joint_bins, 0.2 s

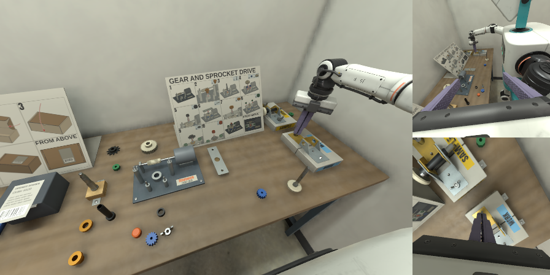R joints 93 62 -101 56 -84 84 40, 508 -554 924, 0 0 -100, -72 -70 0, 3. L joints 97 119 -61 123 -16 87 -53, 222 280 1244, 22 -86 -45, -97 -24 -2, 128. Torso joints 384. Base. Head -17 43. Camera 148 -24 1358, 69 -22 -69, -30 -95 0

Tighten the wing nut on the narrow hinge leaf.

127 129 130 129 128 128 215 0 128 128 128 128 128 128 128 255 128 128 128 128 128 128
